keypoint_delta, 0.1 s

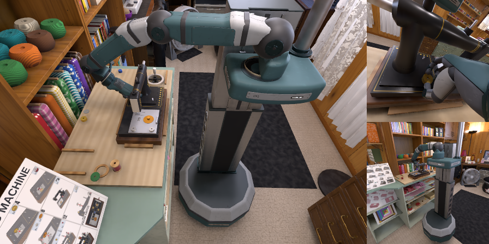R -222 653 711, 18 96 21, 87 -6 -48, 8, tips 11 31 108, 24 64 109, 6 44 70. Base. Camera 1606, 2 75 66, 100 -2 0

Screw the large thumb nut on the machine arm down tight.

R501501500508500495494501503t508508495i496489495m500500499 B500500500
